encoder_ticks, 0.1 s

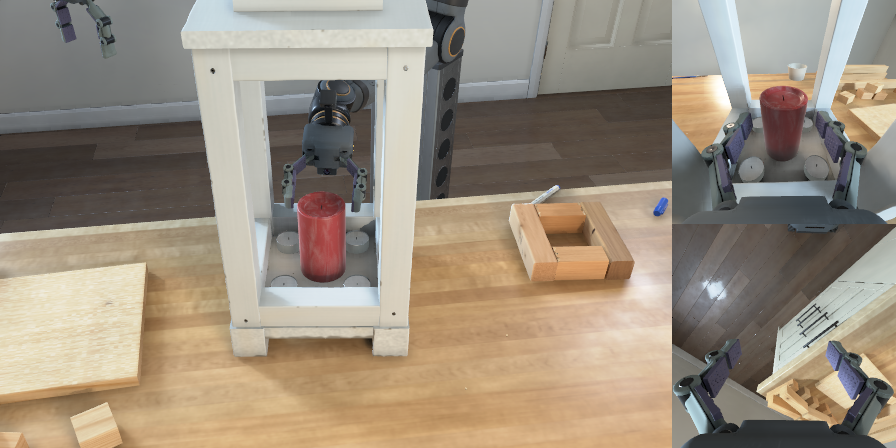R joints 57 0 59 0 -116 0, 642 -216 240, 0 0 -100, 0 100 0, 106. L joints 9 -2 84 -70 -38 -106, 659 334 153, 80 57 -18, 58 -81 5, 84. Torso joints 873. Camera 1286 870 736, -62 -50 -60, -62 78 -2
2692,2048,2724,2048,729,2048,106,2154,2027,3003,1246,1620,842,84,873

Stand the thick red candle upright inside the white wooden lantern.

2692,2047,2724,2047,730,2048,106,2056,2007,3150,1334,1668,718,84,873
